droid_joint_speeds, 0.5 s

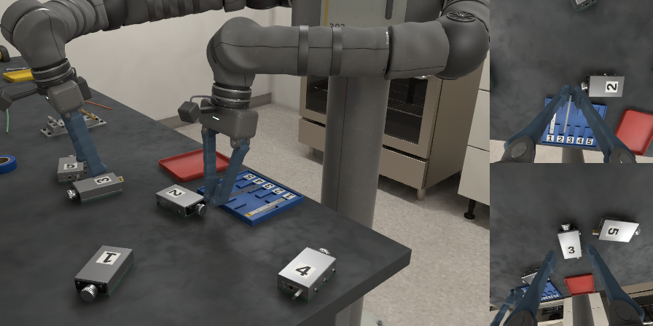R joints 72 64 -72 84 -129 121 17, 505 -449 75, -16 14 -98, -64 -77 0, 66. L joints 79 -7 -87 71 -139 99 17, 527 -186 49, 15 -12 -98, -52 -85 2, 2. Camera 1195 77 437, -87 -28 -41, -30 95 -1

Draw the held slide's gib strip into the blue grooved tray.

[-0.06, -0.01, 0.01, 0.00, 0.01, -0.07, 0.04, 0.47, -0.03, 0.07, -0.02, 0.17, -0.04, 0.01, 0.10, 1.00]
